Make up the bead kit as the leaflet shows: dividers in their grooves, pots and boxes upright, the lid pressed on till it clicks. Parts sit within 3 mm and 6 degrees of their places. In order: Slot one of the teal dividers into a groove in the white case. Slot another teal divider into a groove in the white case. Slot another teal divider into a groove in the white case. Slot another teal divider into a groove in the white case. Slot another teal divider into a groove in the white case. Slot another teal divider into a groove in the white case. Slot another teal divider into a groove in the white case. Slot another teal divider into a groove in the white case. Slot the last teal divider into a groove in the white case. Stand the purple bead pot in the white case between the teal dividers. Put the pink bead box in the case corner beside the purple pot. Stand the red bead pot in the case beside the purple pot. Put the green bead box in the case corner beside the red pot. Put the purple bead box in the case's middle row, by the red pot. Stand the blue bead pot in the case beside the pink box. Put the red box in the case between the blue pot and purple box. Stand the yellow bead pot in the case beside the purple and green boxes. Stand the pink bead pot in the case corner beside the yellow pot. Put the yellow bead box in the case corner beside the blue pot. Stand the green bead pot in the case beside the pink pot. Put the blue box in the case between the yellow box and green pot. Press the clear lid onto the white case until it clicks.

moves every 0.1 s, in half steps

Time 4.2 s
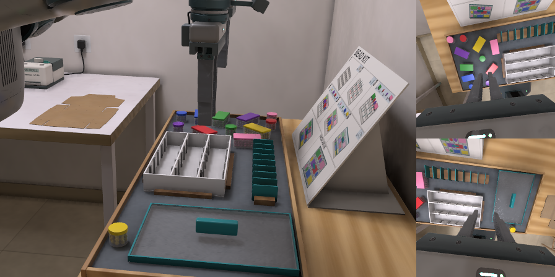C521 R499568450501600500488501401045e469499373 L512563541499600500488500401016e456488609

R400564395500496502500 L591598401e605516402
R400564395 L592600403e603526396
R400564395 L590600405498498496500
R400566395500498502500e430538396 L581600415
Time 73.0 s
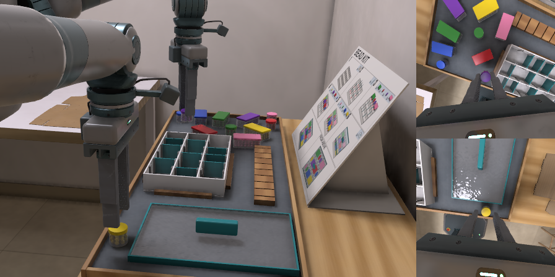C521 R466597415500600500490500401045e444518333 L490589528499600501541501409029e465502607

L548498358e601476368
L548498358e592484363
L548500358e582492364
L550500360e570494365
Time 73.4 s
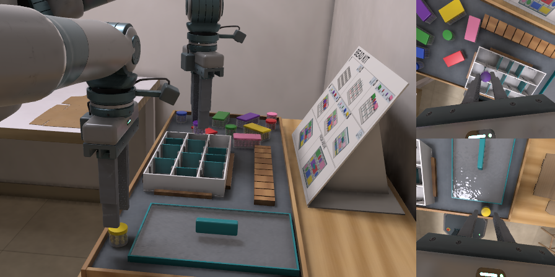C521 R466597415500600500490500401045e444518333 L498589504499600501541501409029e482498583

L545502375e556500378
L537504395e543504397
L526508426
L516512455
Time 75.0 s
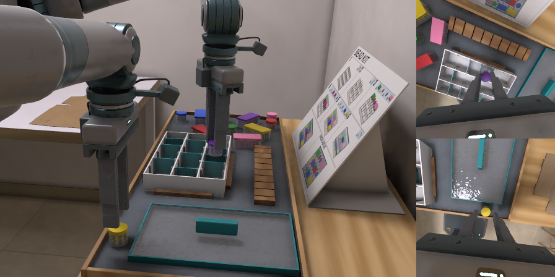C521 R466597415500600500490500401045e444518333 L507591482500600500541500409029e491498562

L498514502
L498530502
L496540504
L498536502
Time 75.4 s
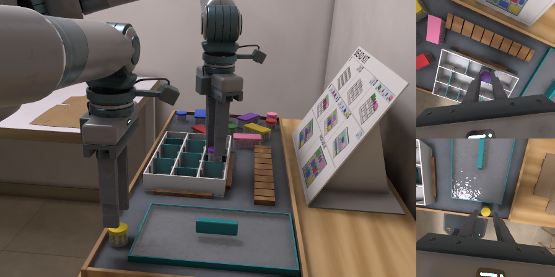C521 R466597415500600500490500401045e444518333 L506596483500600500541500409029e492501562

L498522502
L498510500500500500511
hold
hold
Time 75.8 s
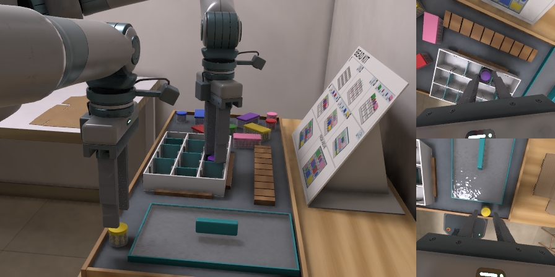C521 R466597415500600500490500401045e444518333 L506598483500600500541500409040e492503562

L498498502
L498496502
L498486502
L499476506498498498500
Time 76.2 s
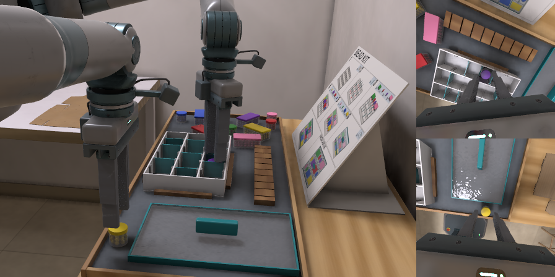C521 R466597415500600500490500401045e444518333 L506597483500600500541500409040e492503562

L508474523498490498500
L520476546500480500540e485488537
L534484573500456500540e480494552
L544490594500432500532e472496570
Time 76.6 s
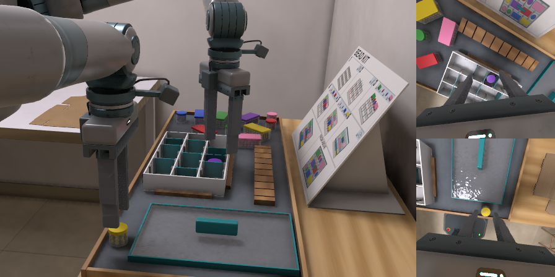C521 R466597414500600500490500401045e444518333 L509594489500600500551500414080e490500568

L549494608500414500500e467500578
L553496615500408500500e465502577
L553498615500406500500e466506571
L553500615500408500500e466508565
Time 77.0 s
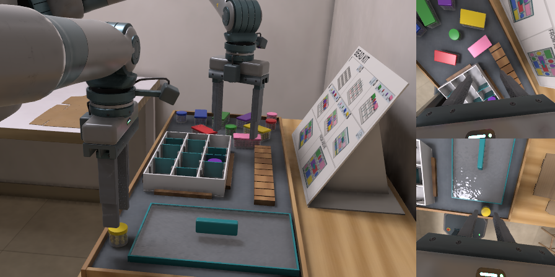C521 R466597415500600500490500401045e444518333 L519593510500600500590500457084e484500581

L549504608500416500500e469510558
L544508598502430500500
L532514571502454500500
L520518546502476498500
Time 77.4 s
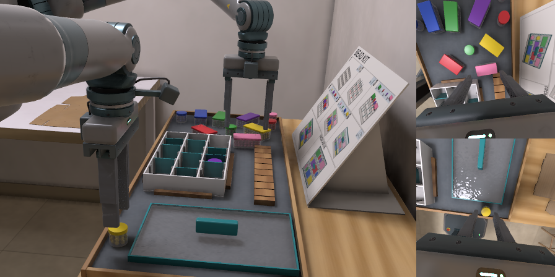C521 R466597415500600500490500401045e444518333 L527595525499600500600501494084e479502591

L508516521
hold
hold
L498498500500500500500
hold
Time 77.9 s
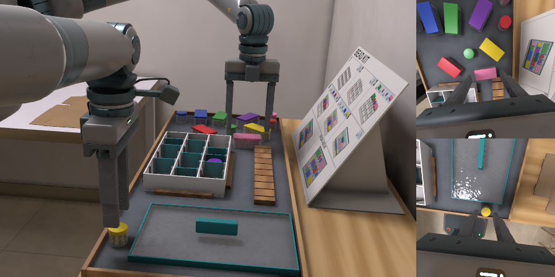C521 R466597415500600500490500401045e444518333 L528597527500600500600500496084e478503592

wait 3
L498496498
hold
hold
L498512498
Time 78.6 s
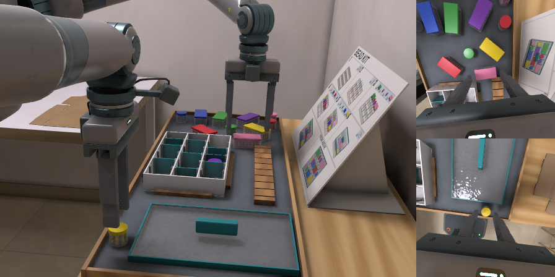C521 R466597415500600500490500401045e444518333 L528597527500600500600500496084e478503592

L498526498
L498536500
L498532500
L498520500
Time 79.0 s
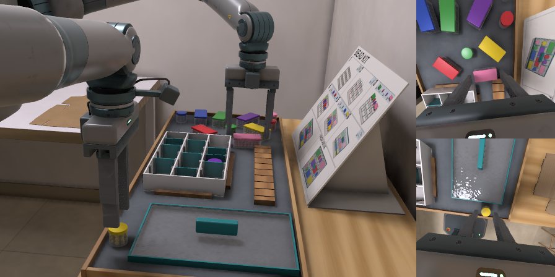C521 R466597415500600500490500401045e444518333 L528602527500600500600500496084e479506591

L498508500500500498460
L498500500500500498460
L498500500500500500460
L498498500500500500490
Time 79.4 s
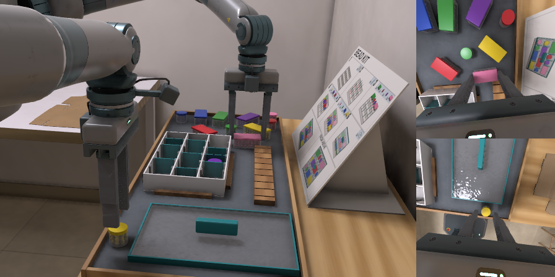C521 R466597415500600500490500401045e444518333 L528603527500600500600500496069e480507591

L498498500500500500490
L498498500500500500490
L498496500
L498486500
L498470500
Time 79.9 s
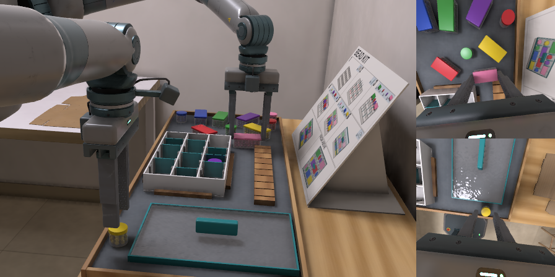C521 R466597415500600500490500401045e444518333 L528603527500600500600500496069e480506591

L496446496500502500500
L493430487500506500500e495464494
L483432460500526500500
L472444431500550500500
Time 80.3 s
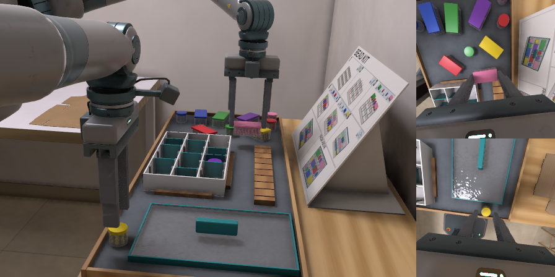C521 R466597415500600500490500401045e444518333 L527593525500600500600500492069e478501591

L462466404500576500500
L457480390500590500500e536490433
L455492386500598500500e538494425
L453496386500600500500e539496421
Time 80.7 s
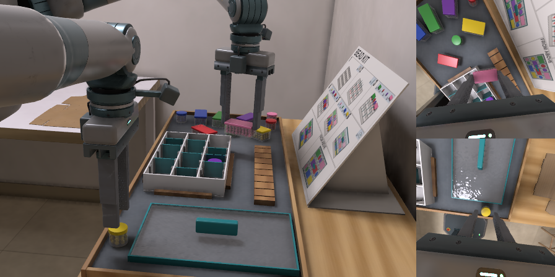C521 R466597415500600500490500401045e444518333 L521589507500600500584500446069e483498581

L455498386500600500500
L455498386500600500500
L455498386500600500500
L453498388500598500500e532508408
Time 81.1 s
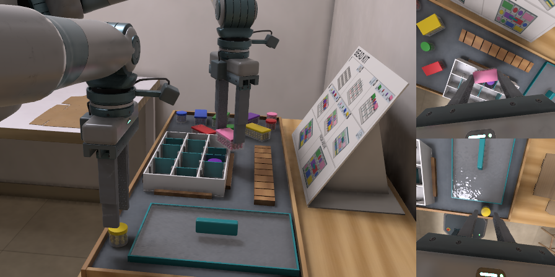C521 R466597415500600500490500401045e444518333 L513589488500600501539500408069e490499566

L455500390498588500500e528508406
L459504396498574502500e524508410
L468508421498548502500e518512427
L478512448500524500500e514516451
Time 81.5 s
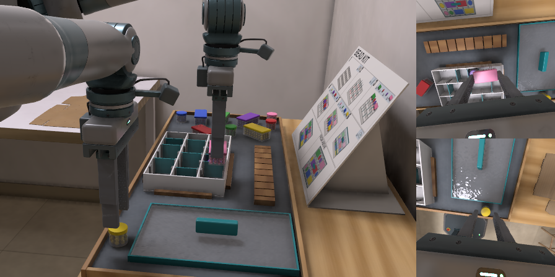C521 R466597414500600500490500401045e444518333 L506589470500600500494500400069e494500551

L488510475e508512475
L493504491498502500500e505510490
hold
hold
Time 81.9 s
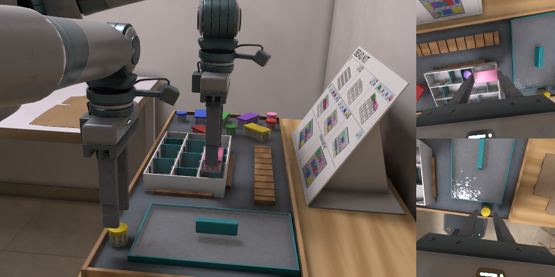C521 R466597414500600500490500401045e444518333 L505591467500600500490500400069e495501548

hold
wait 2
L500498504
hold
hold
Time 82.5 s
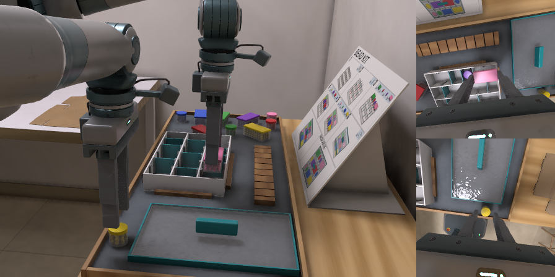C521 R466597414500600500490500401045e444518333 L505591467500600500490500400069e495501549

hold
hold
L498516502
L496532502
L494540503
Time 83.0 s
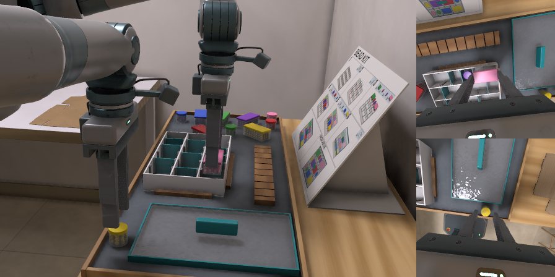C521 R466597414500600500490500401045e444518333 L505593467500600500490500400069e495503549

L496534502
L498520502500500498500
L498510502500500498510
hold
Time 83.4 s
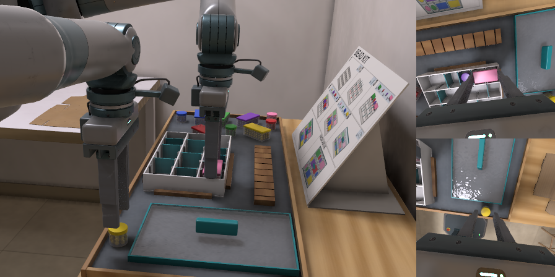C521 R466597414500600500490500401045e444518333 L505598467500600500490500400079e496505548

L498500502500500500500
hold
L498496502
L498486502
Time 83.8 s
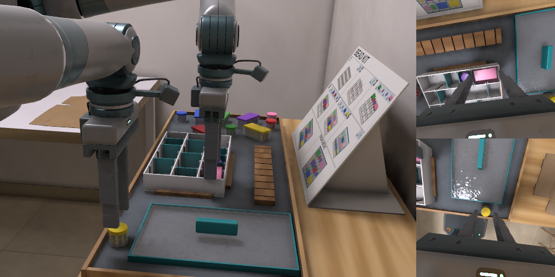C521 R466597414500600500490500401045e444518333 L505598467500600500490500400079e496505548

L501474508500500500466
L512472529
L523476556e488490549
L540484592e481496579
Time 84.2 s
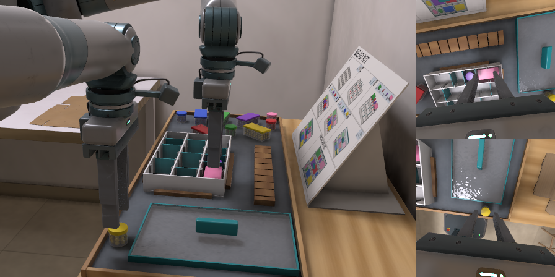C521 R466597414500600500490501401045e444518333 L506595469500600500490500400045e495503552

L552490621e476504598
L561494640e468512616
L564498646e464516613
L564498648e461516605
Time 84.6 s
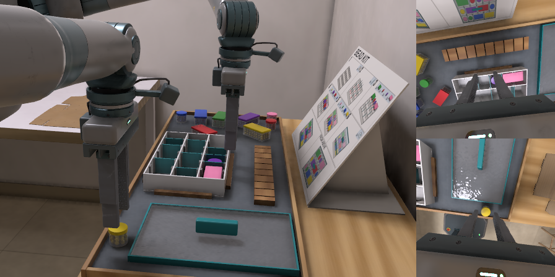C521 R466597415500600500490500401045e444518333 L516593492500600499490499400045e490504571

L566498648e460518595
L566498648e458520589
L566498648e459520579
L564498648e460518571
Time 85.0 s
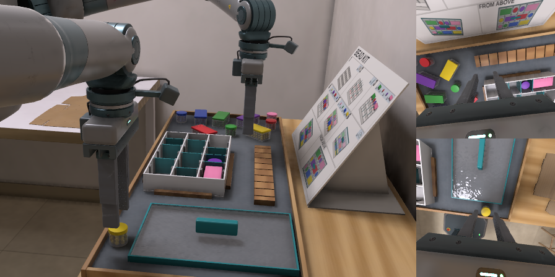C521 R466597415500600500490500401045e444518333 L528593518500600499490499400045e482507588

L564498648e463518561
L564498648e468518551
L564500646e475520540
R498498500 L559504635e479516530
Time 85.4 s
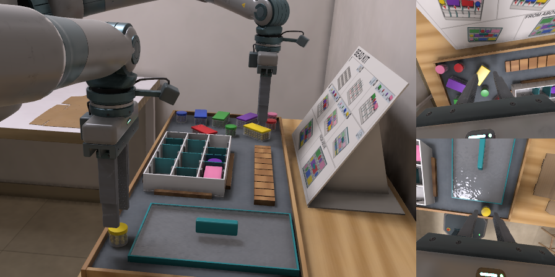C521 R466597415500600500490500401045e444518333 L538593540500600499490499400045e476510598

L552508617e488520519
L537514583
L524518552
L510514525
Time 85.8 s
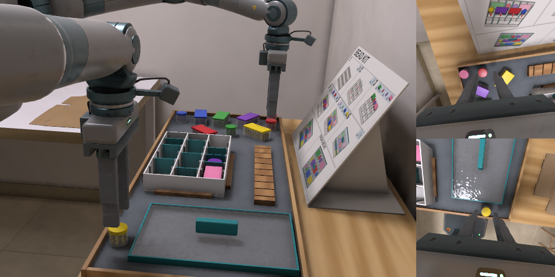C521 R466597415500600500490500401045e444518333 L547596560500600499490499400045e474513601

hold
hold
hold
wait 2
L498496496
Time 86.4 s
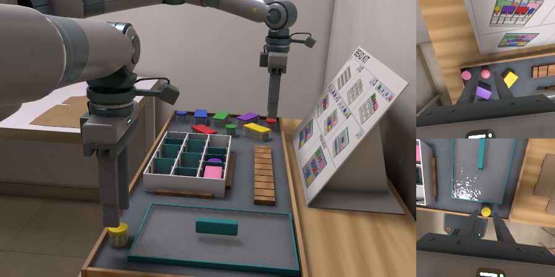C521 R466597415500600500490500401045e444518333 L547597561500600500490500400045e473514602

L497496494
hold
hold
hold
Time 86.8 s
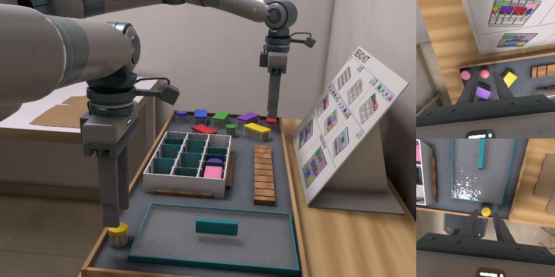C521 R466597415500600500490500401045e444518333 L547597560500600500490500400045e474514601

hold
L498512502
L498526504
L498536504
L498532502
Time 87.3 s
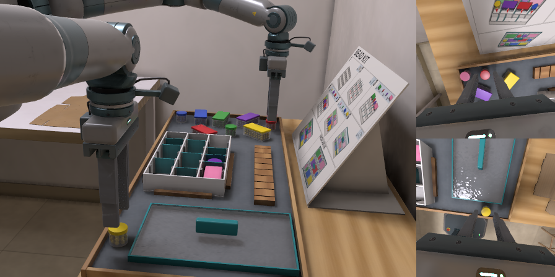C521 R466597415500600500490500401045e444518333 L547599561500600500490500400045e474516601

L498520500
L498508498500500500460
L498500498500500500460
L498496498500500500471
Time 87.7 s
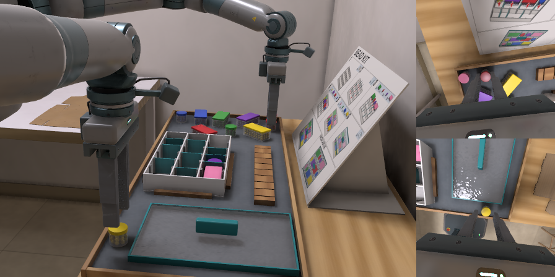C521 R466597415500600500490500401045e444518333 L547603561500600500490500400029e474517601

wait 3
L498496500
L498484500
L498468500
L496446496
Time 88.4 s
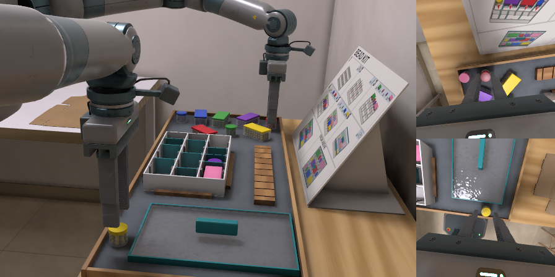C521 R466597415500600500490500401045e444518333 L547601561500600500490500400029e474516601

L489432487
L475432462e499464494
L458444430e503466488
L438464397e510470481
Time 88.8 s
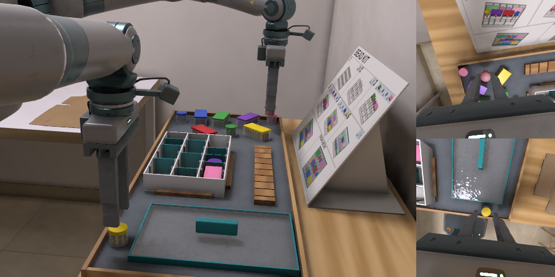C521 R466596415500600500490500401045e444518333 L544591556500600500490500400029e473511601

L424482373e516476473
L417490363e523478464
L415496358e530480454
L415498358
